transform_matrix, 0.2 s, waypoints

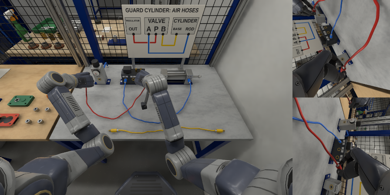R 590 -3 115, 60 -35 -72, 49 87 -1, 5, tips 13 32 125, 16 58 126, 7 45 63, -10 42 56, -22 42 51. L 591 344 112, 64 46 -61, -39 88 26, 5, tips 16 -32 124, 16 -59 125, 7 -45 63, -10 -42 56, -22 -42 51. Base. Head 0 52. Camera 109 1 595, 62 0 -79, 0 -100 0
right matrix: -0.632 0.491 0.600 0.590 0.349 0.871 -0.346 -0.003 -0.693 -0.010 -0.721 0.115; gripper: 0.005; thumb: 0.013 0.032 0.125; index: 0.016 0.058 0.126; middle: 0.007 0.045 0.063; ring: -0.010 0.042 0.056; little: -0.022 0.042 0.051
left matrix: -0.661 -0.387 0.642 0.591 -0.067 0.884 0.463 0.344 -0.747 0.263 -0.610 0.112; gripper: 0.005; thumb: 0.016 -0.032 0.124; index: 0.016 -0.059 0.125; middle: 0.007 -0.045 0.063; ring: -0.010 -0.042 0.056; little: -0.022 -0.042 0.051
base: 0.000 0.000 0.000
head: 0.000 0.902

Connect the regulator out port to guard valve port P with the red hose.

right matrix: -0.682 0.341 0.647 0.599 0.245 0.940 -0.237 0.027 -0.689 -0.003 -0.724 0.111; gripper: 0.000; thumb: 0.017 0.052 0.118; index: 0.019 0.039 0.119
left matrix: -0.683 -0.245 0.688 0.601 0.051 0.924 0.380 0.326 -0.729 0.295 -0.618 0.108; gripper: 0.000; thumb: 0.019 -0.049 0.119; index: 0.019 -0.044 0.119; little: -0.021 -0.042 0.051
head: -0.001 0.901
